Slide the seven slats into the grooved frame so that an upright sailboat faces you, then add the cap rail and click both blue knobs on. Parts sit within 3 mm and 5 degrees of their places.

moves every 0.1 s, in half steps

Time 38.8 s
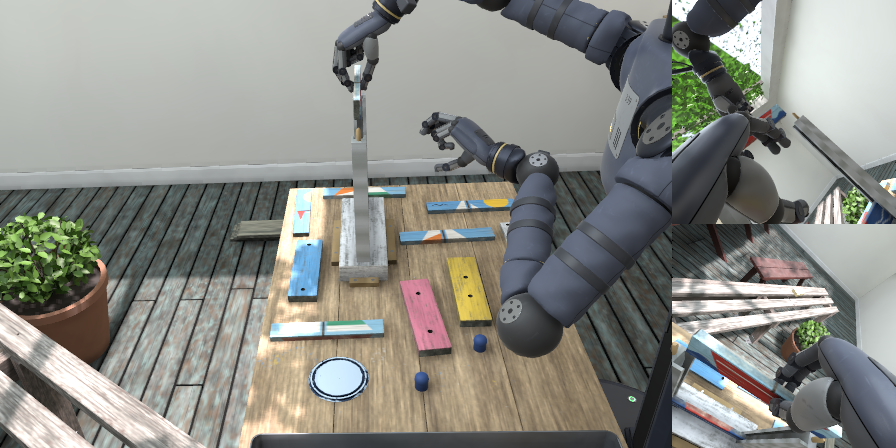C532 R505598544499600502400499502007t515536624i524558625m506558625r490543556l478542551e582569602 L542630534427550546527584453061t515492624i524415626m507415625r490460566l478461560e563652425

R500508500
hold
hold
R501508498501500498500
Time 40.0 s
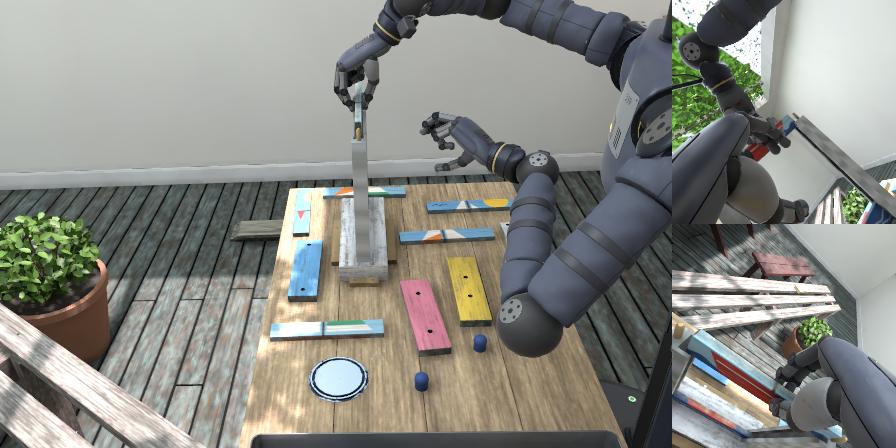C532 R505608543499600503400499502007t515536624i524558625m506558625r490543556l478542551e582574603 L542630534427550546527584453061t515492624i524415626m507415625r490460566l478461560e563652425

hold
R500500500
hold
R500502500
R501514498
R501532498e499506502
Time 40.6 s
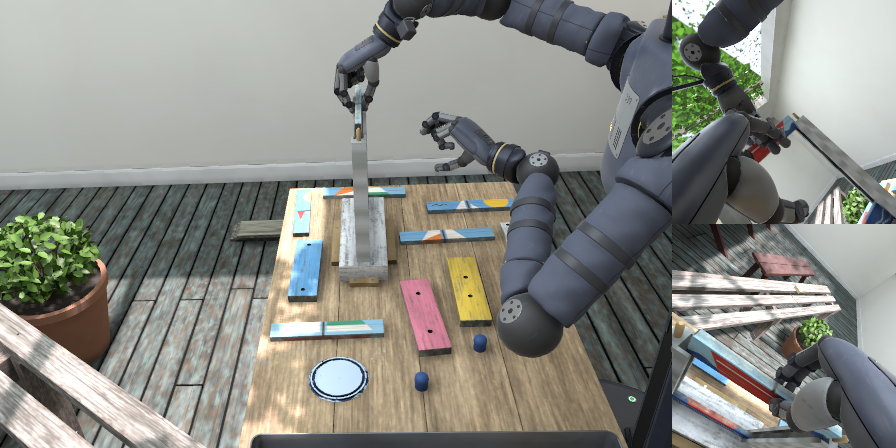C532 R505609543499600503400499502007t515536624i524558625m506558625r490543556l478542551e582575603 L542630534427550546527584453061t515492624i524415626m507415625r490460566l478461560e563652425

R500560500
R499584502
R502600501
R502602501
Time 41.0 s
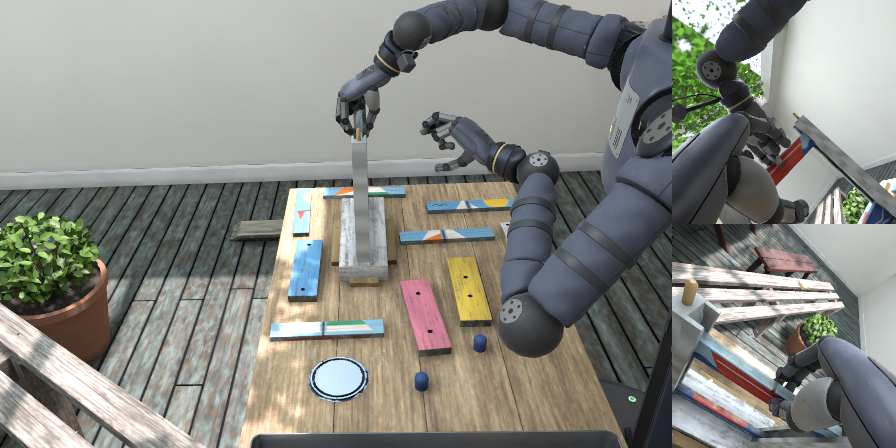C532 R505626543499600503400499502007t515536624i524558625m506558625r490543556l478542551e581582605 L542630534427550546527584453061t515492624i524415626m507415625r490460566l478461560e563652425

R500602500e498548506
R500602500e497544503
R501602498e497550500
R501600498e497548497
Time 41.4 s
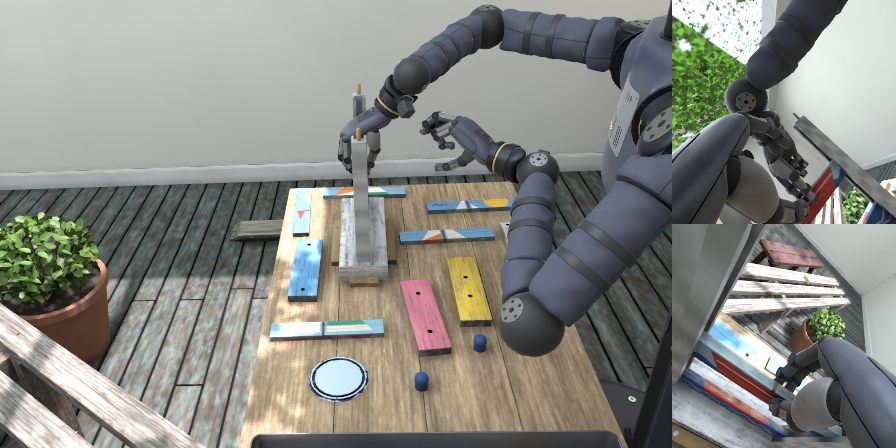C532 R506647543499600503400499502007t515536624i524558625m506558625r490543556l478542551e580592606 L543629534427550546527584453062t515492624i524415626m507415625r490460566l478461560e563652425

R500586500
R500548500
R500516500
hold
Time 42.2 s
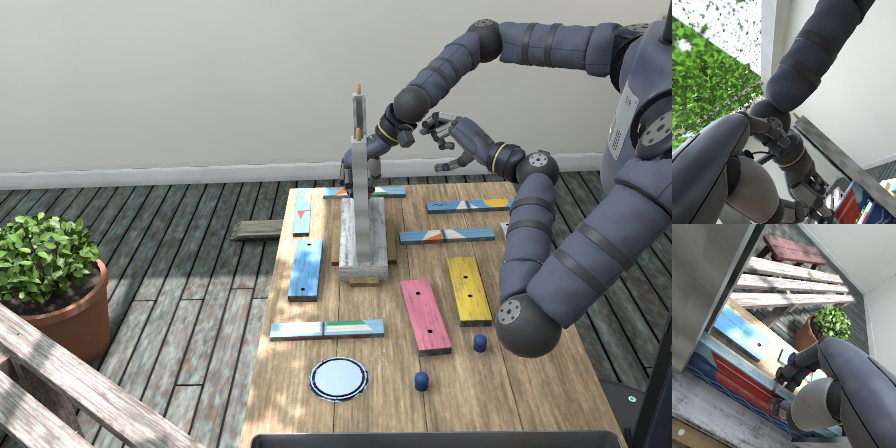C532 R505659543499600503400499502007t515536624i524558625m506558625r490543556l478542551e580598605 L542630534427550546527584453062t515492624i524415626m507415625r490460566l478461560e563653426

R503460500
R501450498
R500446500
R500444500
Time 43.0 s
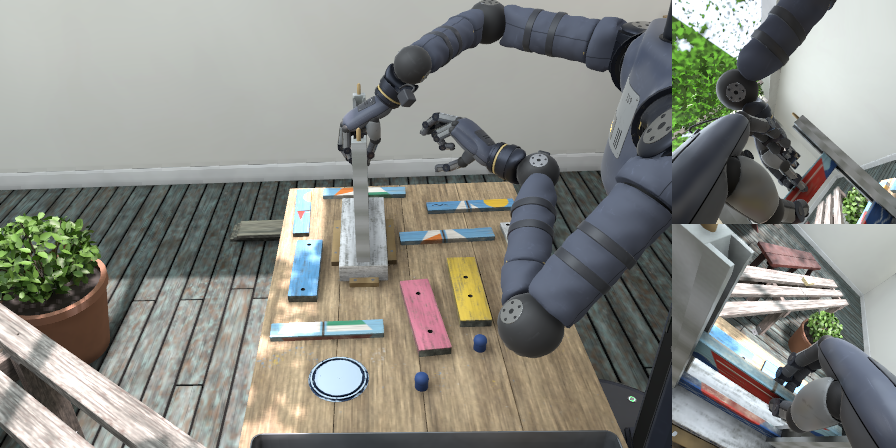C532 R506638543499600503400499502007t515536624i524558625m506558625r490543556l478542551e581587606 L543630534427550546527584452062t515492624i524415626m507415625r490460566l478461560e563652425

R500442500
R500444500
R500444500
R500444500
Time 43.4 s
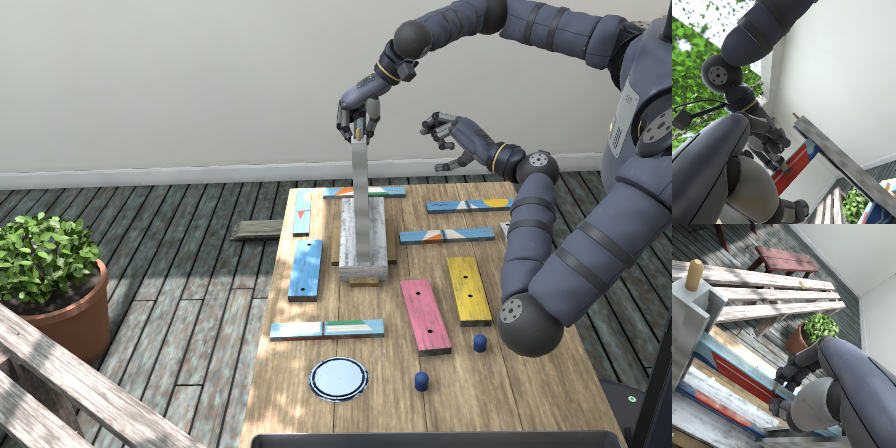C532 R506626543499600503400499502007t515536624i524558625m506558625r490543556l478542551e581582605 L542630534427550546527584453062t515492624i524415626m507415625r490460566l478461560e563652425

R500444500
R501444498e502466491
R500444500
R500444500
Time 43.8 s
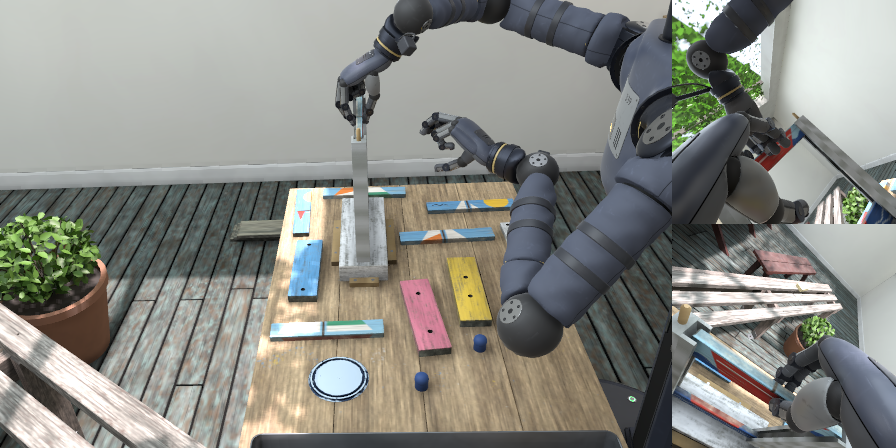C532 R506614543499600503400499502007t515536624i524558625m506558625r490543556l478542551e582576604 L542630534427550546527584452062t515492624i524415626m507415625r490460566l478461560e563652425

R500444500
R502444501
R502444501
R500444500
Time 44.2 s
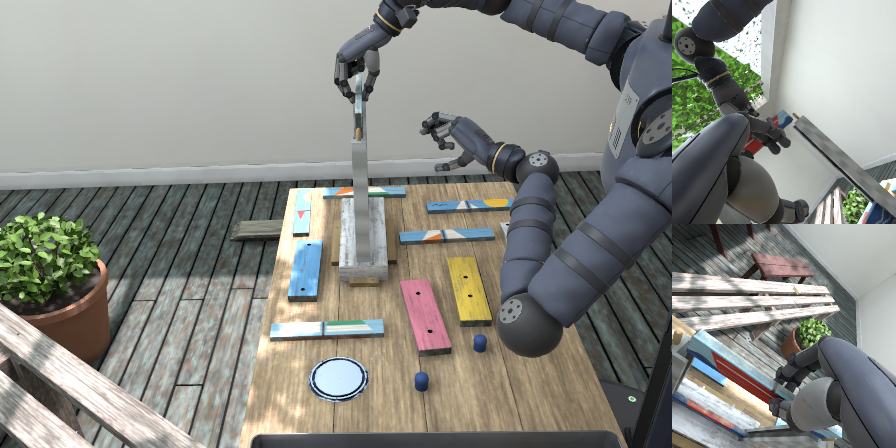C532 R506602543499600503400499502007t515536624i524558625m506558625r490543556l478542551e582571602 L542630534427550546527584453062t515492624i524415626m507415625r490460566l478461560e563652425

R500446500
R501448498
R500458500e503474490
R500470500
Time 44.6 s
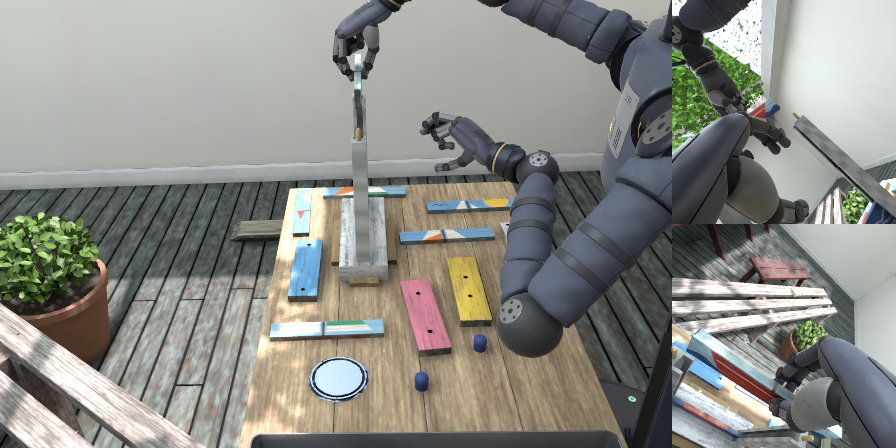C532 R506591543499600503400499502007t515536624i524558625m506558625r490543556l478542551e582566600 L542630534427550546527584453062t515492624i524415626m507415625r490460566l478461560e563652425

R500484500
hold
hold
hold
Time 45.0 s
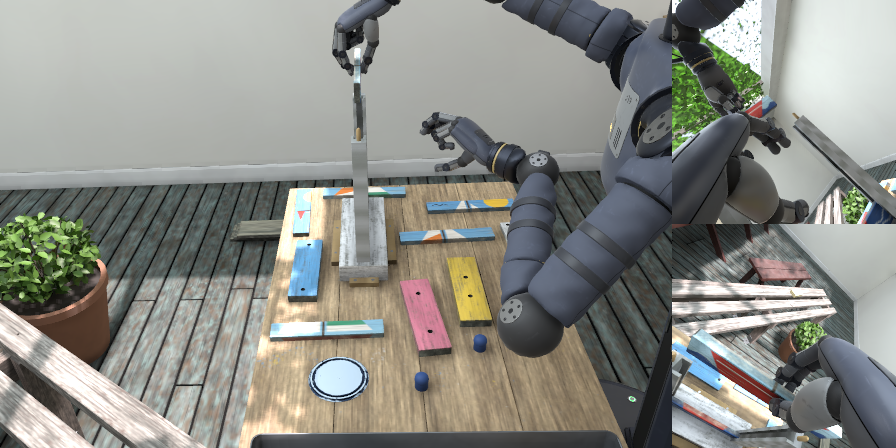C532 R506589543499600503400499502007t515536624i524558625m506558625r490543556l478542551e583564599 L542630534427550546527584453062t515492624i524415626m507415625r490460566l478461560e563652425

R521508506496506502500 L507482501504496508500t500497500i500501500m500501500
R544516515490510502500t503519493i498488496 L513462503509490518500t501488499i499505499m500506499r500499498l501499498
R573524528483516502500 L522438505515484530500t500496500i500502500m500502500r500499500l501500500
R594530537478522502500 L528420507517478539500t501487499i499507500m500508499r500500498l501499498e504520562
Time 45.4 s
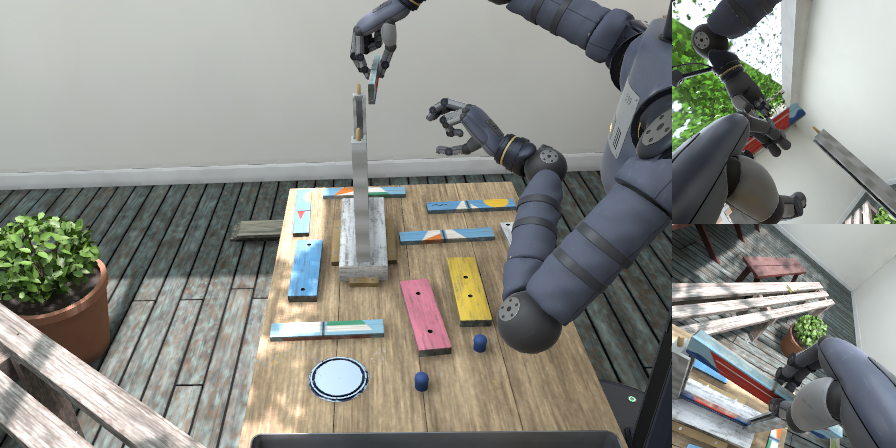C532 R516593547497600494401498511006t516536625i524558626m506558625r490543556l478542551e588567607 L545619534416534543517591461051t515485624i524418625m507419625r490459565l479461559e565655431

R602536539476524504500 L529414508519476543500t500504500i500499500m500499500r500500501l500500501e499514571
R599538536478522502500 L528416507519476543500m500498500e496508569
R581530527480518502500 L522432505515480535500m500496501e496502556
R559520519484514500500 L515450504513486526500e494496539
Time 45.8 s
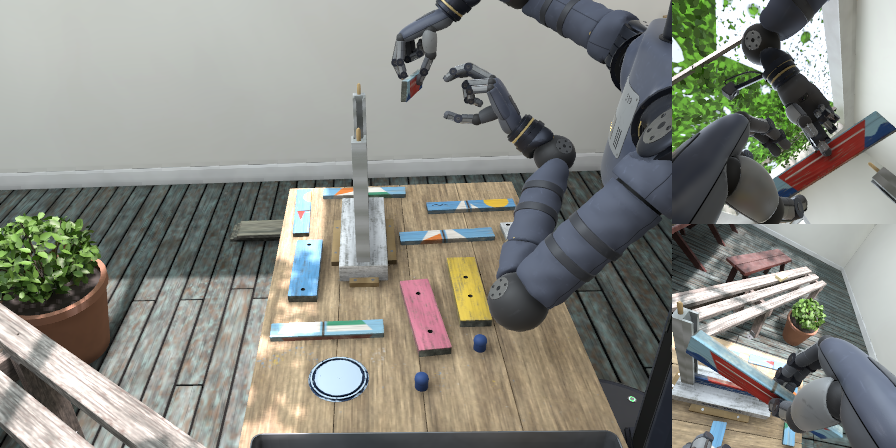C532 R535600553492598480404497526006t516536625i524558626m506558625r490543556l478542551e602574623 L550602535405504531496596474055t515488624i523418625m507418625r490460566l479461560e564657444

R531510509 L506474499507492513500e495498519
R510504500
R500500497
hold
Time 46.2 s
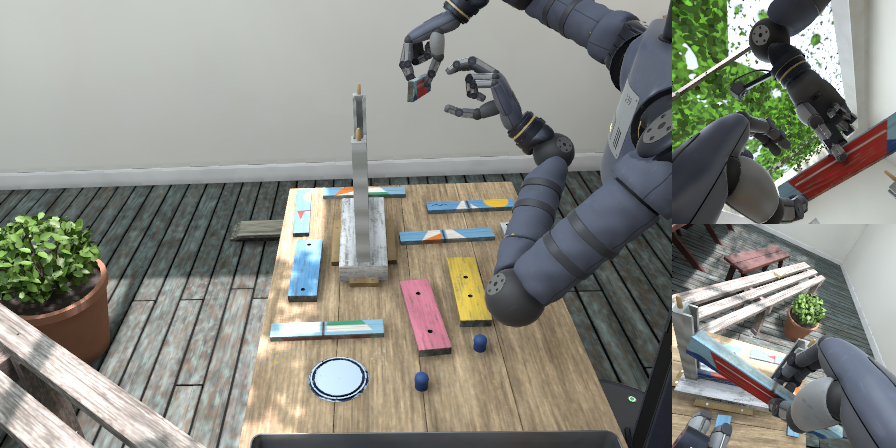C532 R538601553492597478404499528006t516536625i524558626m506558625r490543556l478542551e605575625 L550600535404500529493597476056t515488624i523418625m507417625r490459566l479461560e564657447

L502500501
hold
hold
R500498500
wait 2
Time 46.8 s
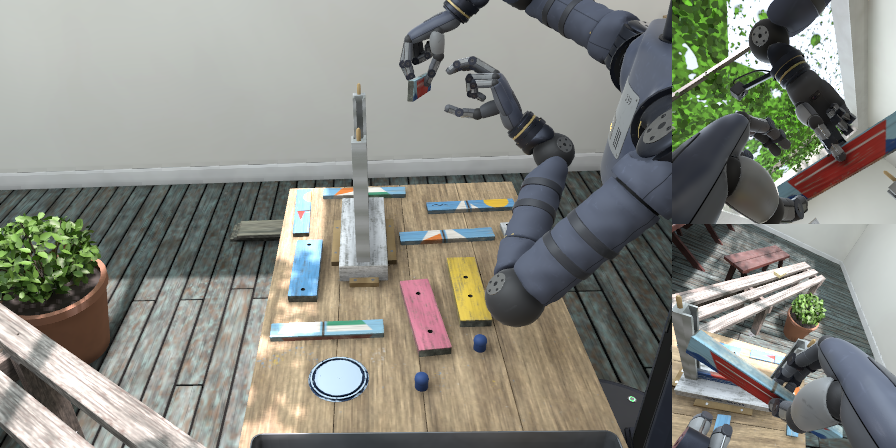C532 R538601553492597478404499528006t516536625i524558626m506558625r490543556l478542551e605575625 L550600535404500529493597476056t515488624i523418625m507417625r490459566l479461560e564657447

hold
L490500502
L478500505
L463500508503500500500
L453500511
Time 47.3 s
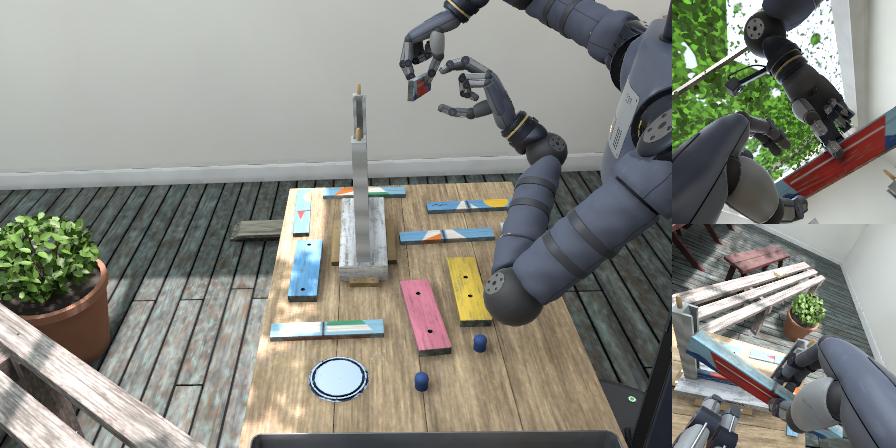C532 R538601553492597478404499528006t516536625i524558626m506558625r490543556l478542551e605575625 L547600536404500529493597476056t515488624i523418625m507417625r490459566l479461560e563656447

L452500512
L460500512e484484497
R500500500 L470500509
L481500505
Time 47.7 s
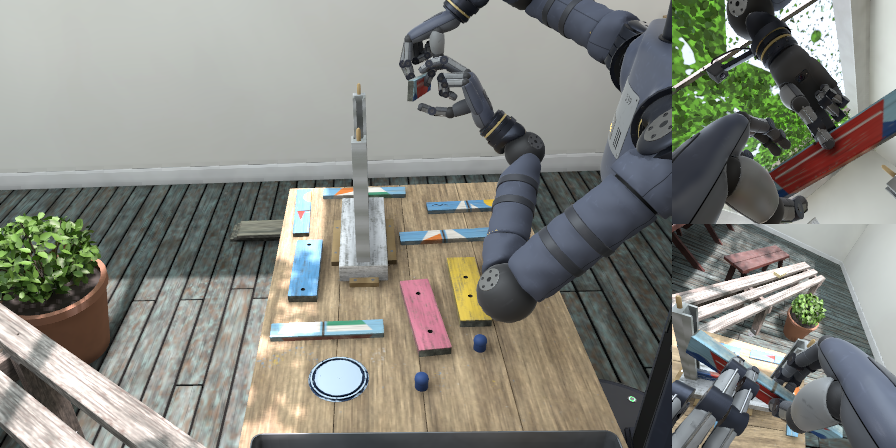C532 R538601554492597478404499528006t516536625i524558626m506558625r490543556l478542551e605575625 L537600538404500529493597477056t515488624i523418625m507417625r490459566l479461560e560653446

L490500502
hold
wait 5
L503500500
hold
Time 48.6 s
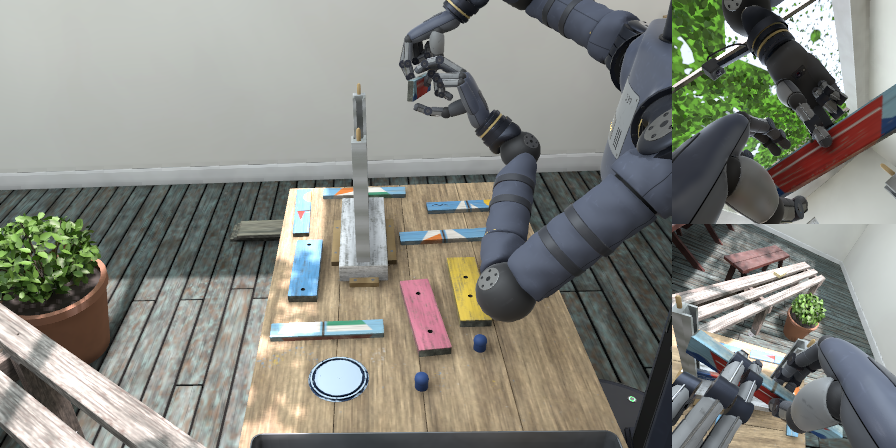C532 R538601554492597478404499528006t516536625i524558626m506558625r490543556l478542551e605575625 L536600539404500529493597477056t515488624i523418625m507417625r490459566l479461560e559653446

hold
hold
Lt500494500i500505500m500505500
hold
Li500505500m500505500
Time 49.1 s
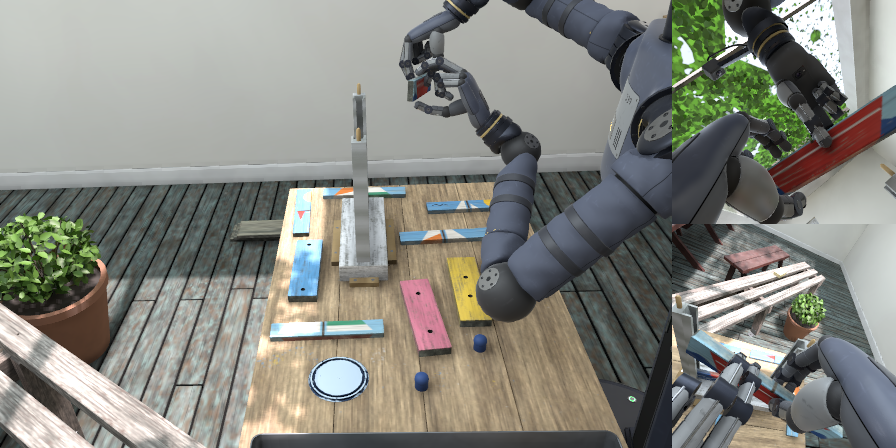C532 R538601554492597478404499528006t516536625i524558626m506558625r490543556l478542551e605575625 L536600539404500529493597477047t515484624i523422625m507422626r490459566l479461560e559653446

Lt500496500i500505500m500505500
Lt500497500m500505500
Lt500497500i500504500m500505500
Lt500497500i500504500m500505500
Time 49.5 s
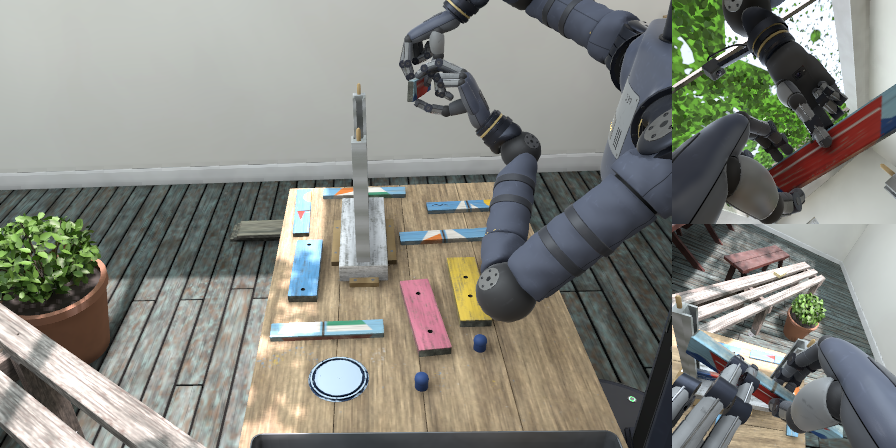C532 R538601554492597478404499528006t516536625i524558626m506558625r490543556l478542551e605575625 L536600539404500529493597477038t515480624i523427625m507427626r490459566l479461560e559653446

Lt500497500i500504500m500505500
Lt500496500i500504500m500503500
Lt499500500i500499500m500501499
Rt502519493i498488495m500492497 Lt500490498i500504499m500505498r500500499l500500499
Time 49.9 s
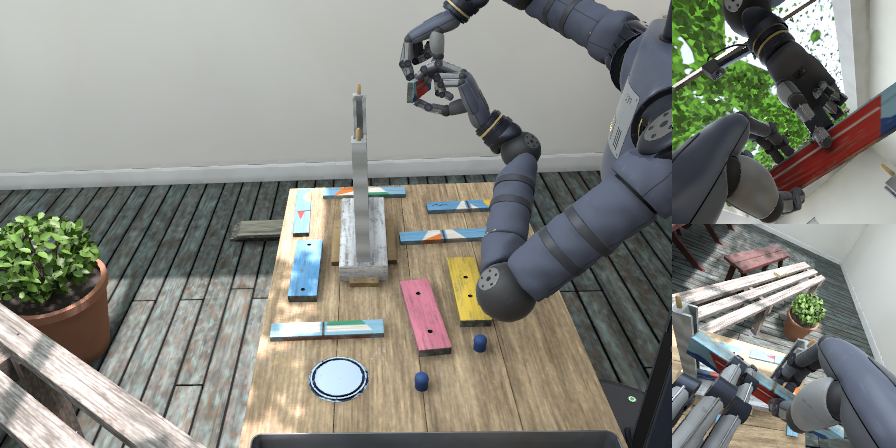C532 R538601554492597478404499528006t516536625i524558626m506558625r490543556l478542551e605575625 L536600539404500529493597477036t515480624i524428625m507429626r490459566l479461560e559653446

Lt501480495i499509498m499510496r500500497l501500497
Lt502473492i499513497m499514495
Lr500500497
Li499513497m500515495r500500497l501500497
hold
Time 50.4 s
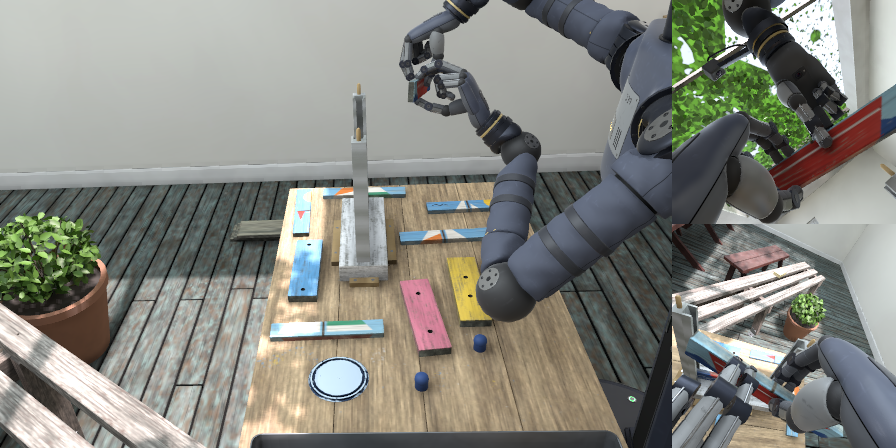C532 R538601554492597478404499528006t516536625i524558625m507558625r490543556l478542551e605575625 L536600539404500529493597477032t515477624i524430625m506430625r490460562l479461556e559653446

Lr500500497
Li498513497r500500497l500500498
hold
hold
Lt503474492m499514495r500499498l500499498
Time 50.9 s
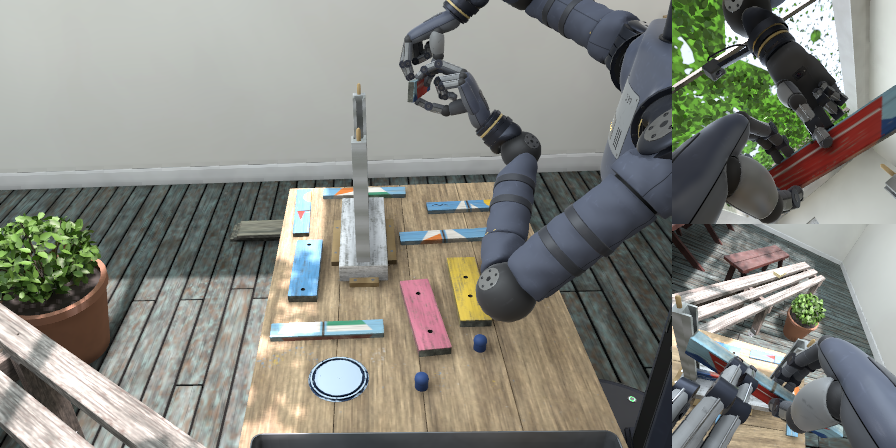C532 R538601554492597478404499528006t516536625i524558625m507558625r490543556l478542551e605575625 L536600539404500529493597477032t515477624i523430625m507430625r490459558l479460552e559653446

hold
hold
Lr499499499l500499499
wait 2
Rt501510497i498494498m500496498 Lr500498499l500499500
R502498501t499500500i500499500m500499500
R502496501t500499500i500502500m500502500
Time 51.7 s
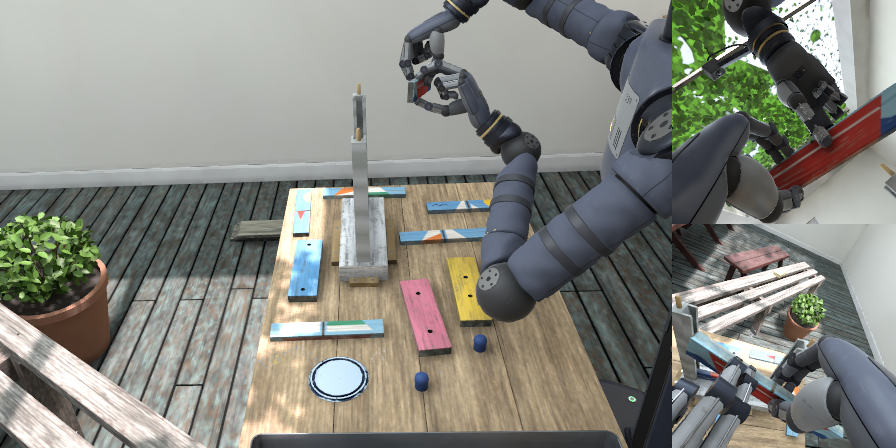C532 R538601554492597478404499528009t515535625i524559626m507558626r490543556l478542551e605575625 L536600539404500529493597477032t516477624i523430625m507430625r490457556l478458551e559653446

Rt500498500i500503500m500503500
R500496500t500497500i500504500m500504500
R500494500t500492500i500507500m500507500r500499502l500499501
R502488501t500491500i500508500m500508500r500497503l501497503
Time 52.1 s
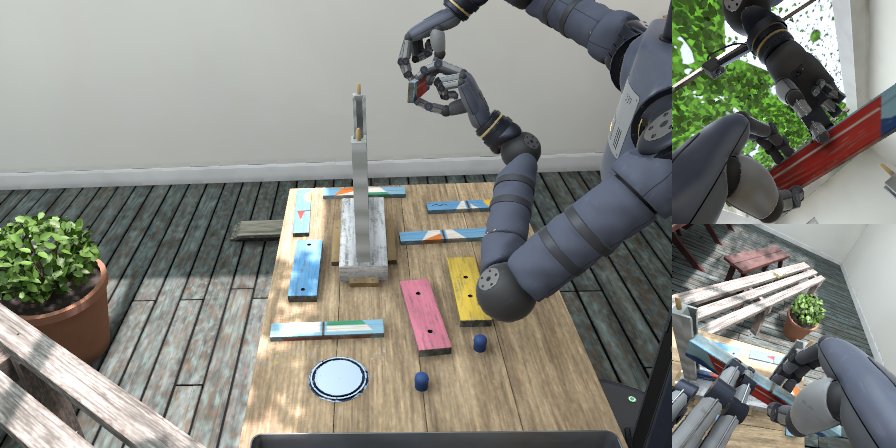C532 R538600554492597478404499528020t515529625i524564626m507564626r490542557l478541551e606575625 L536600539404500529493597477032t516477624i523430625m507430625r490457556l478458551e559653446

R502478504r500498506l500499504
R504464508r500499504l500499503
R505456509r500500503l500501504e508476496
R504466508498502499500r500500502l501499504
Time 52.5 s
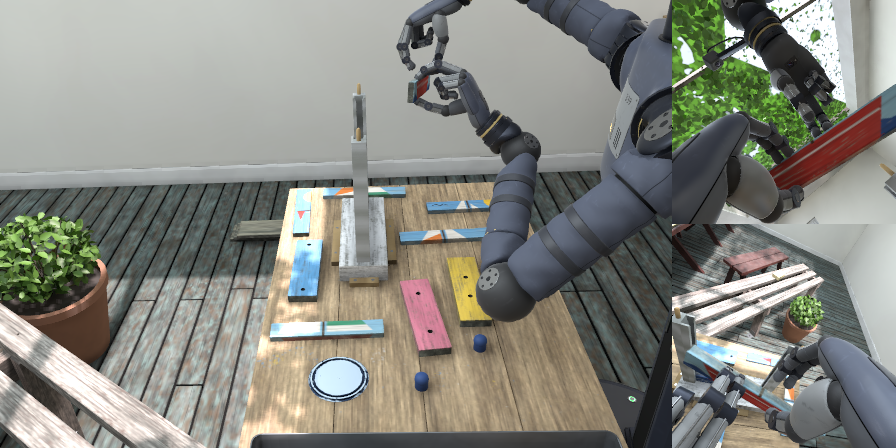C532 R538592556492597478404499528029t515525625i524569626m507569626r490540562l478540556e607572625 L536600539404500529493597477032t516477624i523430625m507430625r490457556l478458551e559653446

R502482504497504497500r500500502l501499504
R500494500r500500502
Rr500500502
Rr500500502
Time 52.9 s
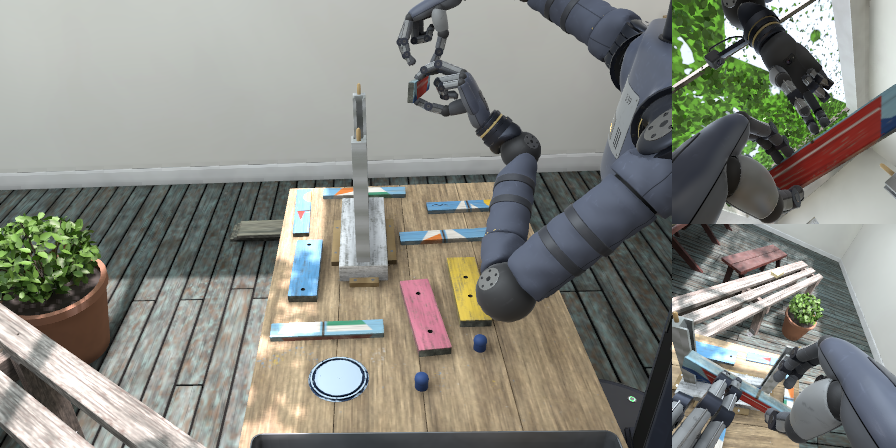C532 R539591556493597477404500529030t515524625i524569626m507569626r490540565l479539559e607570625 L536600539404500529493597477032t516477624i523430625m507430625r490457556l478458551e559653446

Rr500500502
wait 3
R500502497
hold
hold
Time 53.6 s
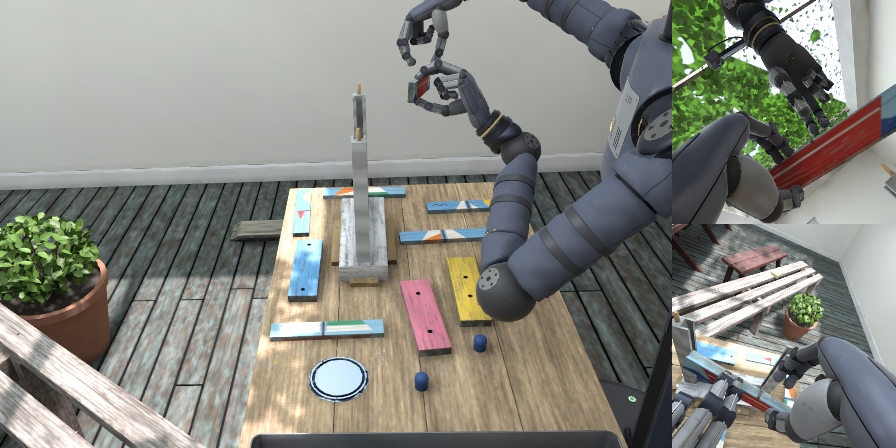C532 R539591555493597477404500529030t515524625i524569626m507569626r490540566l479539559e607570625 L536600539404500529493597477032t516477624i523430625m507430625r490457556l478458551e559653446

hold
R498520496502498501500t500507500i500494500m499494500
R496540492506496502500
R495550491t500507500i500494500m500494500
